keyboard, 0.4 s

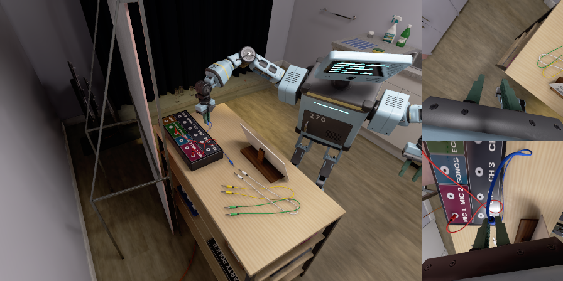R -23 866 1154, 9 99 -9, 69 0 72, 13. L 761 732 622, -15 97 -21, -82 0 58, 33. Base. Camera 1086, 0 66 75, 100 0 0

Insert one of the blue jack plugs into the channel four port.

R> a62 r18 w69 i13 q10 j17 x12
